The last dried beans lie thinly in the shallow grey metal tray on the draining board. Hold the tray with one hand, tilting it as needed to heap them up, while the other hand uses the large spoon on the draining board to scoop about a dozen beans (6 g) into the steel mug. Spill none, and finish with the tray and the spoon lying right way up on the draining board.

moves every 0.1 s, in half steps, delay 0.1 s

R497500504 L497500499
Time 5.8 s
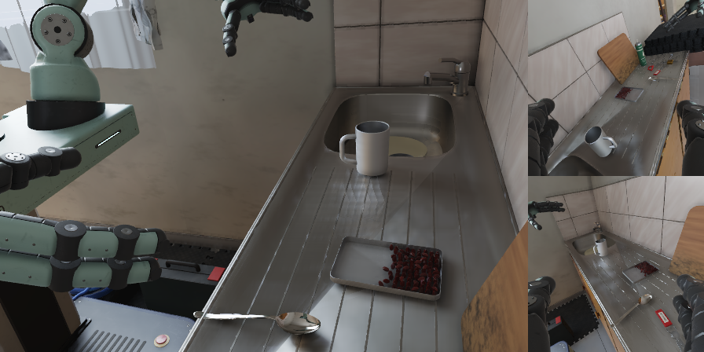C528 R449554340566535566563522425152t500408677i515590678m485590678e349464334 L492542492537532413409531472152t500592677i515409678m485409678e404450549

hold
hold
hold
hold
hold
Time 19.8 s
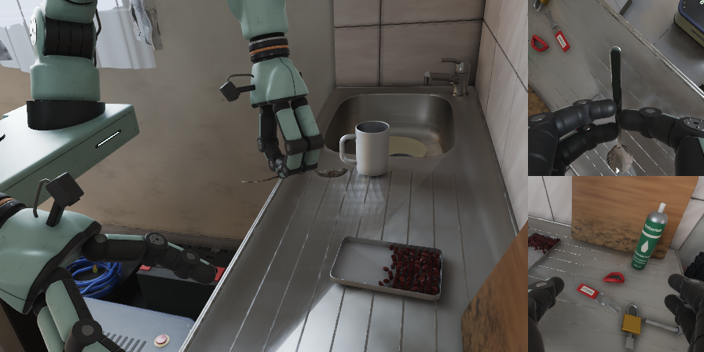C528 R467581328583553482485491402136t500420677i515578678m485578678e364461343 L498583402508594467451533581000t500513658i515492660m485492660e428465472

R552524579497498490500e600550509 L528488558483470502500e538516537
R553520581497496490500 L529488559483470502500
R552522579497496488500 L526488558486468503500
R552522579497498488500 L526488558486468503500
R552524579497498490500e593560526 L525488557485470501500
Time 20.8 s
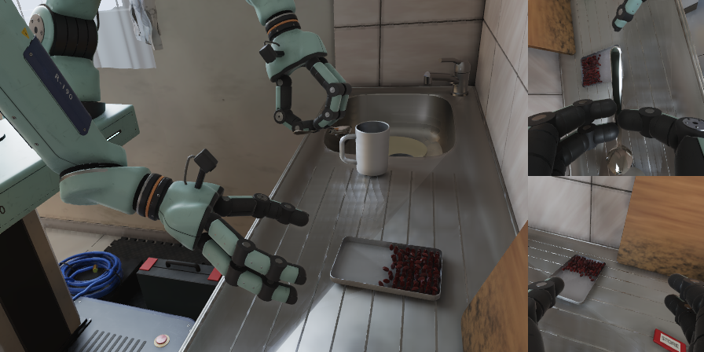C528 R498594370591538484487490401136t500420677i515578678m485578678e407483358 L513577430527584452418546534000t500513659i515492660m485492660e431458502

R541532553e554562525 L504498513496492500500
R526522534499500498500
R511512519 L496500502
R504506509
R502506508
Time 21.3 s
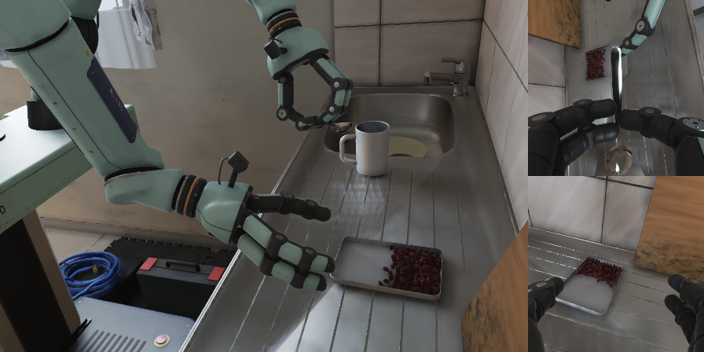C528 R505599378591537484487490401136t500420677i515578678m485578678e414489364 L514576431529583452417547530000t500513659i515492660m485492660e431458504

R502506508
R504506507
R504506507
R504506507e517524507
R503508510
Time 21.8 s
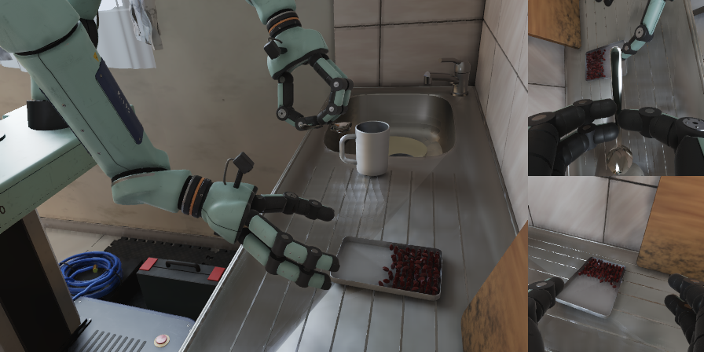C528 R506600379591537484487490401136t500420677i515578678m485578678e415490365 L514576431529583452417546531000t500513659i515492660m485492660e431458504

R501520520499498503500e511548472
R496528524499496503500e500578422
R499520516e487596395
R506500504501500497500e473600389
R514490497e464610393
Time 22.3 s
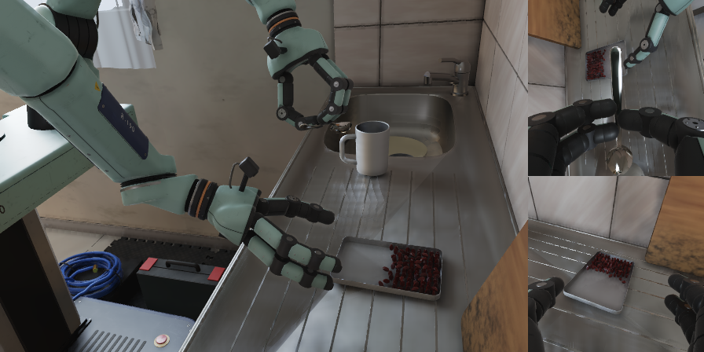C528 R508604383591539485488489401136t500420677i515578678m485578678e413504349 L514576431529583452417546531000t500513659i515492660m485492660e431458504

R523500511500500496500e482620426
R529516528e512604479
R530524534e525570510
R521520530
R510514520 L496500502
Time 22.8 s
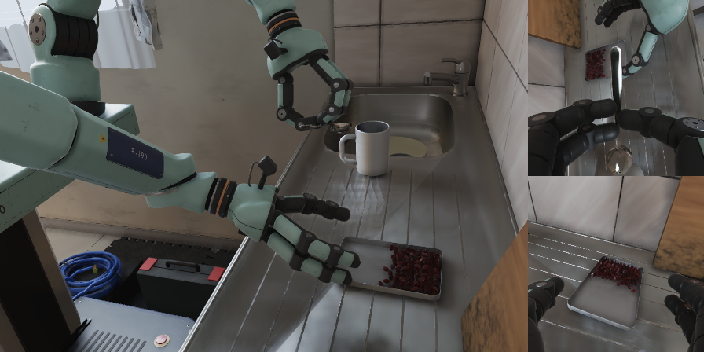C528 R515606388591537485488489401136t500420677i515578678m485578678e412520341 L514576431529583452417546530000t500513659i515492660m485492660e432458504

R503506512
R501504506
hold
hold
hold
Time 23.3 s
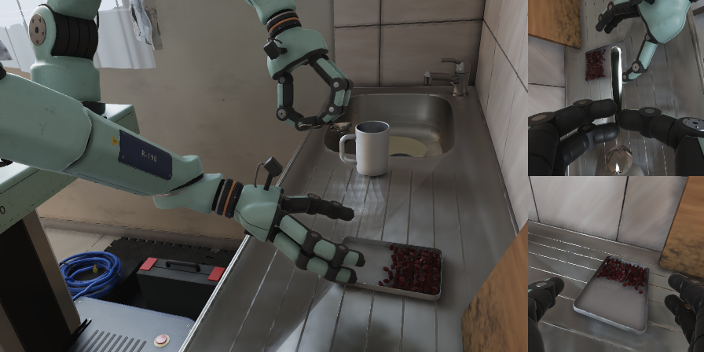C528 R516608390592537485488490401136t500420677i515578678m485578678e414522343 L514576431529583452417546531000t500513659i515492660m485492660e431458504

hold
hold
R497500504
R499498503
hold
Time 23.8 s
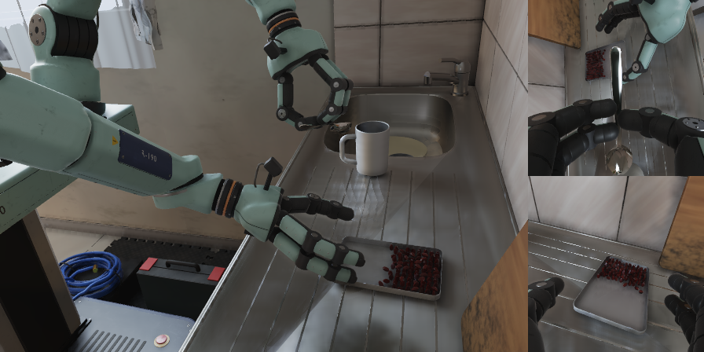C528 R516607390592537485488490401136t500420677i515578678m485578678e414522343 L514576431529583452417546531000t500513659i515492660m485492660e431458504

R497500504
hold
hold
R498504501
R500508500
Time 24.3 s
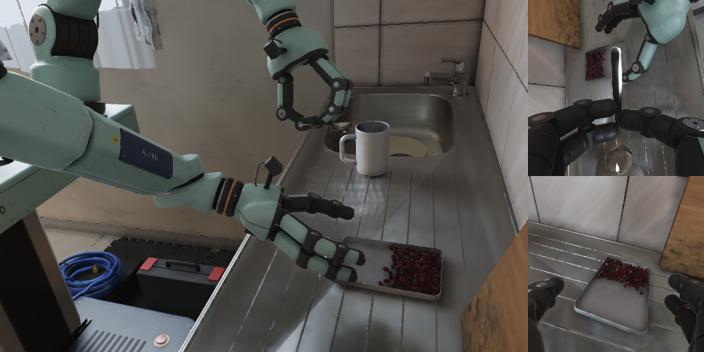C528 R516607390592537485488490401136t500420677i515578678m485578678e414522344 L514576431529583452417546531000t500513659i515492660m485492660e431458504

R502516499
R503524501
R504528500e519528520
R504528500500502500500e523518529
R504522503e524516531
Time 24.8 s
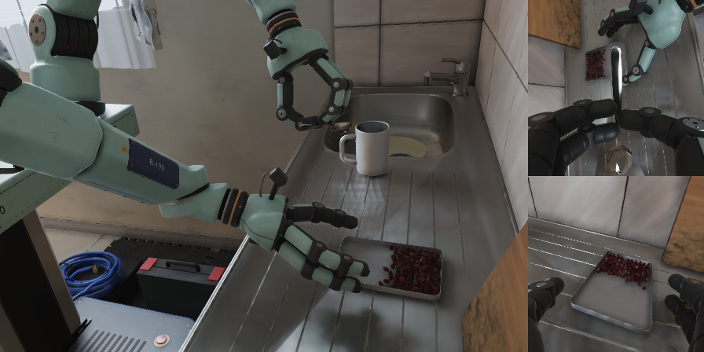C528 R518613389592537485488490401136t500420677i515578678m485578678e417524347 L514576431529583452417547531000t500513659i515492660m485492660e431458504

R501516502e519518524
R500508500e512516516
hold
hold
Rt500502500
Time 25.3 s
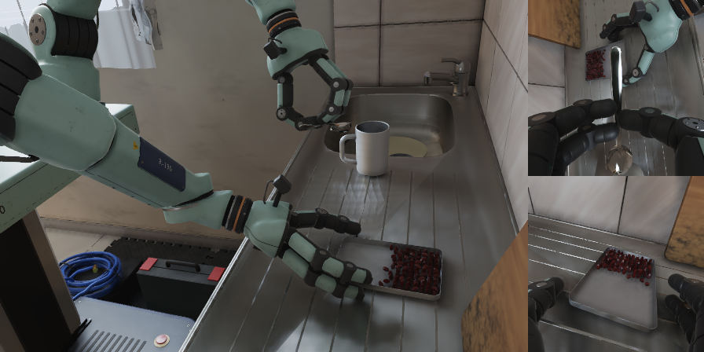C528 R519615389592537484487490401136t500420677i515578678m485578678e418523350 L514576431529583452417547531000t500513659i515492660m485492660e431458504

Rt500505500i500497500m500497500
Rt500509500i500493500m500493500
Rt500511500i500490500m500490500
Rt500509500i500489500m500489500
Rt500506500i500489500m500489500
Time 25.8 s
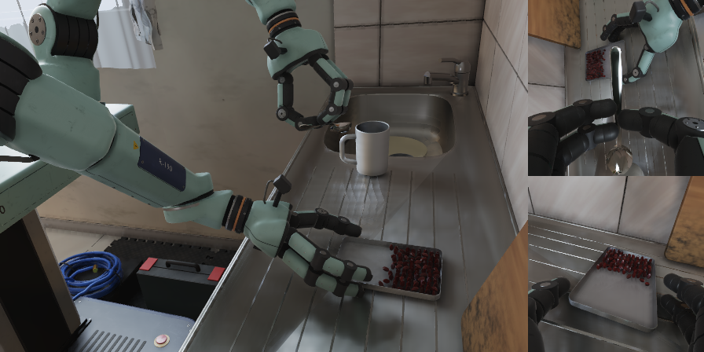C528 R519615389591537484487490401115t500431677i515569678m485569678e418523350 L514576431529583452417546531000t500513659i515492660m485492660e431458504

Rt500504500i500489500m500489500
Rt500505500i500489500m500501500
Rt500493500i500488500m500502500
Rt500499500i500499500m500497500
Rt500511501i500494500m500486500
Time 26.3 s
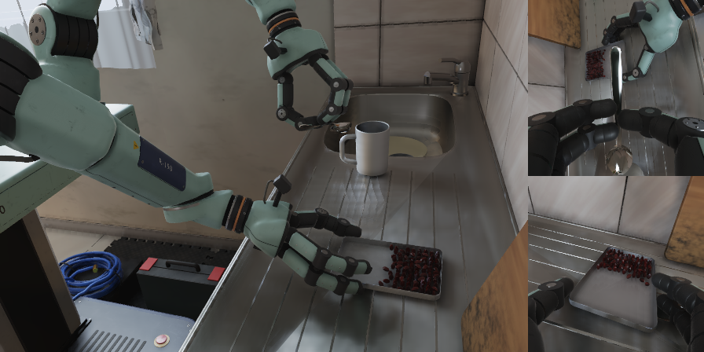C528 R519615389591537484487490401107t500430677i515554678m485566678e418523350 L514576431529583452417546531000t500513659i515492660m485492660e431458504

Rt500529499i500485499m500475499
Rt500534498i500478498m500472499
Rt500530498i500483498m500470499
Rt500530497i500487498m500462497
Rt500529496i500492498m500459496
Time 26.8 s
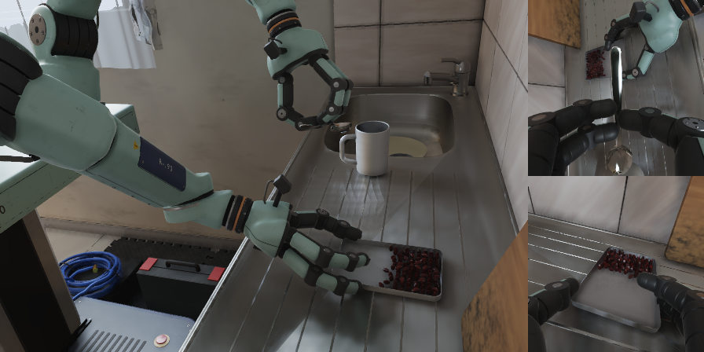C528 R519615390591537484487490401088t500440677i515535676m485567678e418523350 L514576431529583452417546531000t500513659i515492660m485492660e431458504

Rt500529496m500458496
hold
Rt500526497m500462498
Rt500525498i500501501
Rt500524498m500463498
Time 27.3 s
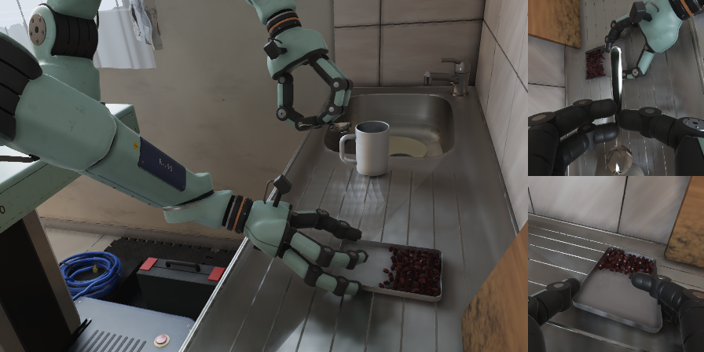C528 R519615390591537484487490401084t500442676i515529675m485569677e418523350 L514576431529583452417546531000t500513659i515492660m485492660e431458504

Rm500461498
Ri500501500
Rt500523498
R496502500
hold
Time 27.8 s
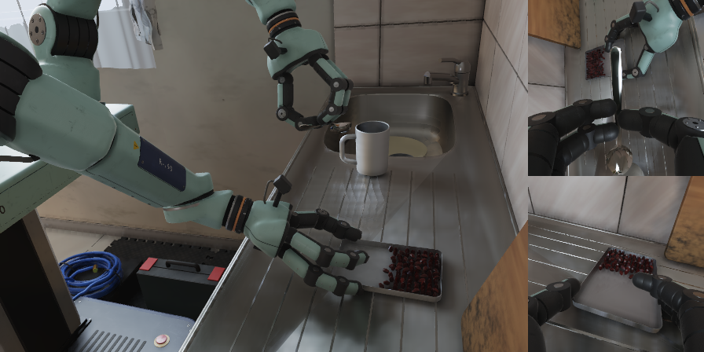C528 R519615389591537484487490401085t500441676i515530676m485568677e418523350 L514576431529583452417546531000t500513659i515492660m485492660e431458504

Rm500460497
R496500502
hold
hold
hold
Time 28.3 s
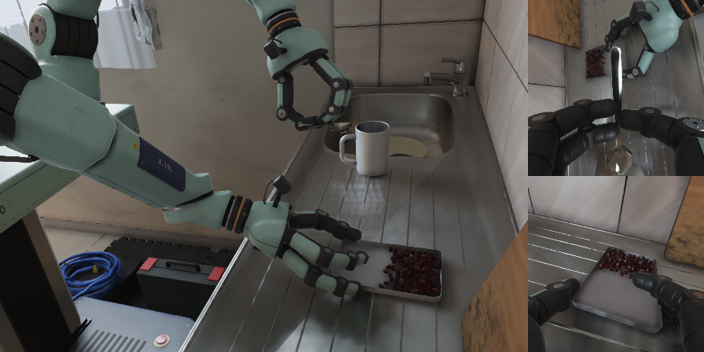C528 R519615389591537484487490401085t500441676i515530676m485568677e418523350 L514576431529583452417546531000t500513659i515492660m485492660e431458504

hold
hold
hold
hold
hold
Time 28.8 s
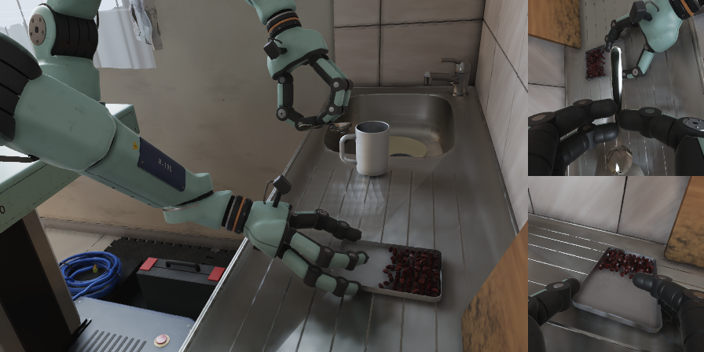C528 R519615389591537484487490401085t500441676i515530676m485568677e418523350 L514576431529583452417546531000t500513659i515492660m485492660e431458504

hold
hold
hold
hold
hold
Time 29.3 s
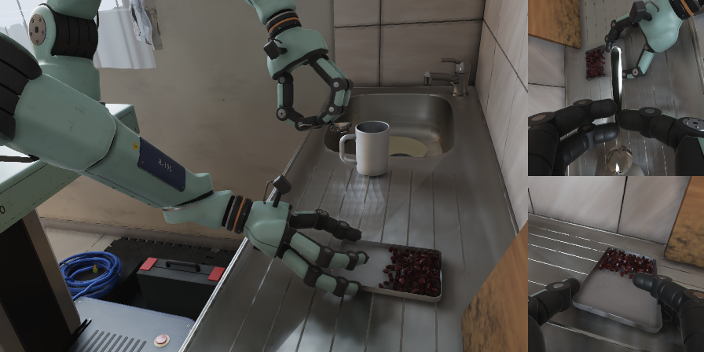C528 R519615389591537484487490401085t500441676i515530676m485568677e418523350 L514576431529583452417546531000t500513659i515492660m485492660e431458504

hold
hold
hold
hold
hold
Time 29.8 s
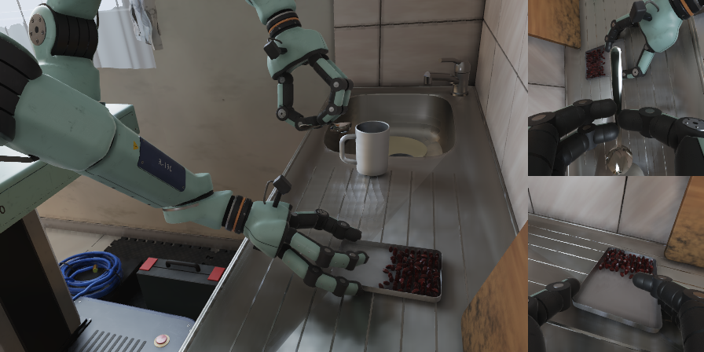C528 R519615389591537484487490401085t500441676i515530676m485568677e418523350 L514576431529583452417546531000t500513659i515492660m485492660e431458504

hold
hold
hold
hold
hold
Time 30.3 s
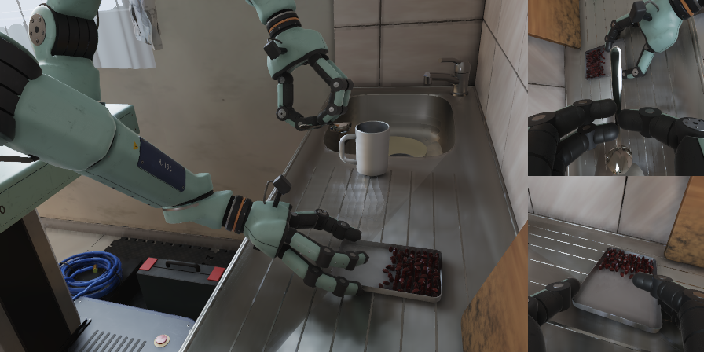C528 R519615389591537484487490401085t500441676i515530676m485568677e418523350 L514576431529583452417546531000t500513659i515492660m485492660e431458504

hold
hold
hold
hold
hold
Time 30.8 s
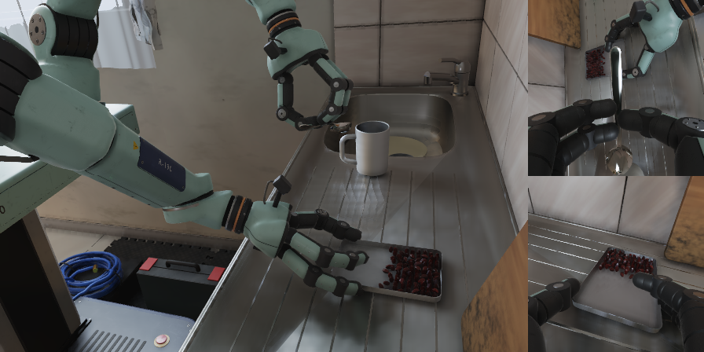C528 R519615389591537484487490401085t500441676i515530676m485568677e418523350 L514576431529583452417546531000t500513659i515492660m485492660e431458504

hold
hold
hold
hold
hold
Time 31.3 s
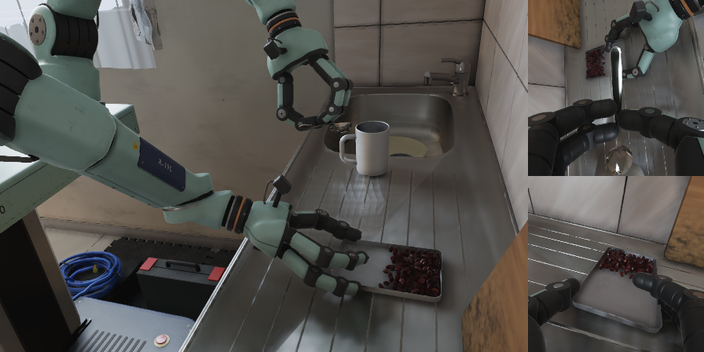C528 R519615389591537484487490401085t500441676i515530676m485568677e418523350 L514576431529583452417546531000t500513659i515492660m485492660e431458504

hold
hold
hold
hold
hold
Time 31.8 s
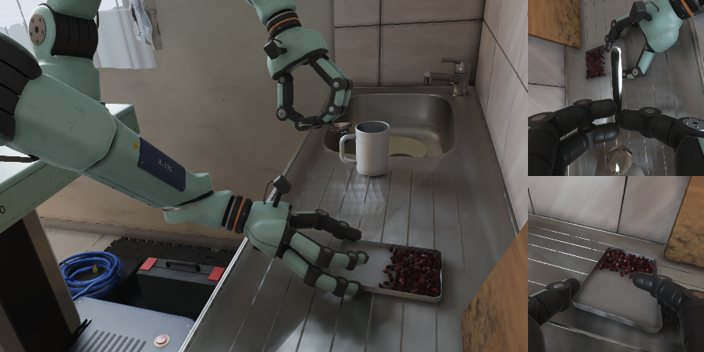C528 R519615389591537484487490401085t500441676i515530676m485568677e418523350 L514576431529583452417546531000t500513659i515492660m485492660e431458504

hold
hold
hold
hold
hold
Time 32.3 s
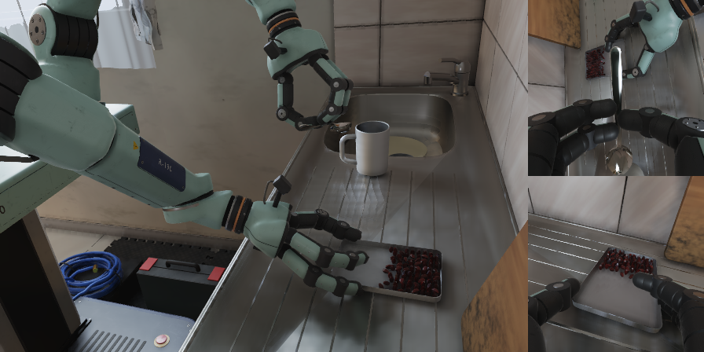C528 R519615389591537484487490401085t500441676i515530676m485568677e418523350 L514576431529583452417546531000t500513659i515492660m485492660e431458504

hold
hold
hold
hold
hold
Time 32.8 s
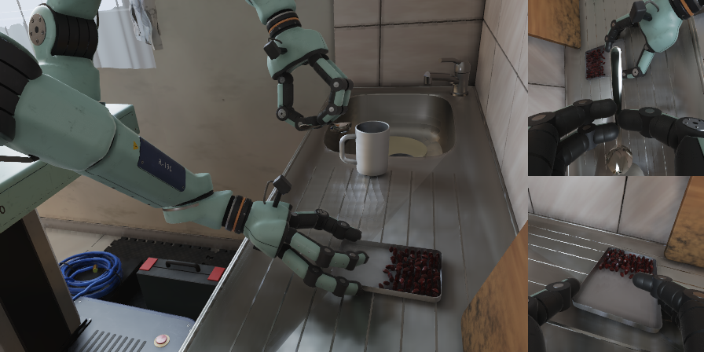C528 R519615389591537484487490401085t500441676i515530676m485568677e418523350 L514576431529583452417546531000t500513659i515492660m485492660e431458504

hold
hold
hold
hold
hold
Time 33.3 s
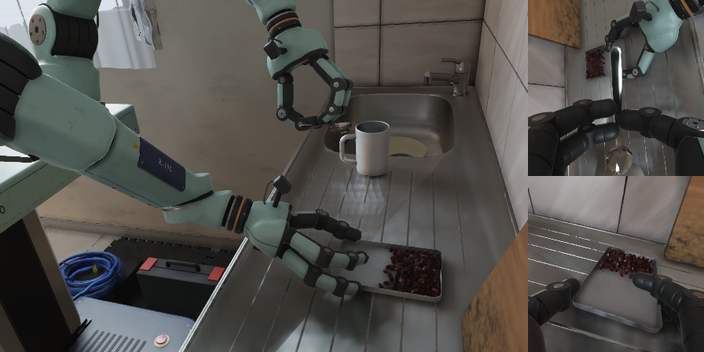C528 R519615389591537484487490401085t500441676i515530676m485568677e418523350 L514576431529583452417546531000t500513659i515492660m485492660e431458504

hold
hold
hold
hold
hold
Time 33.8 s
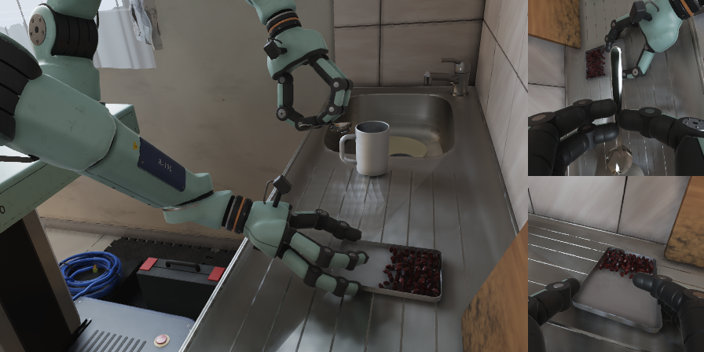C528 R519615389591537484487490401085t500441676i515530676m485568677e418523350 L514576431529583452417546531000t500513659i515492660m485492660e431458504

hold
hold
hold
hold
hold
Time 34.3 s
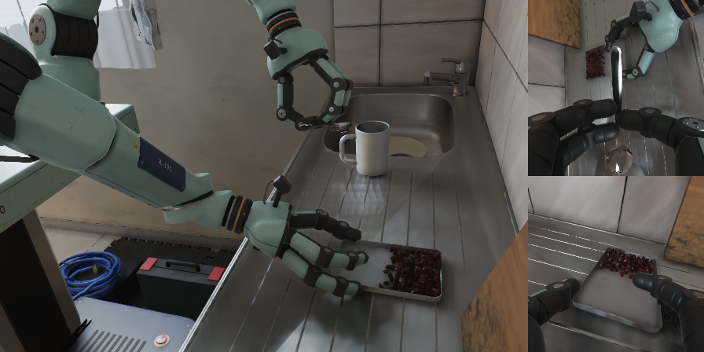C528 R519615389591537484487490401085t500441676i515530676m485568677e418523350 L514576431529583452417546531000t500513659i515492660m485492660e431458504

hold
hold
hold
hold
hold
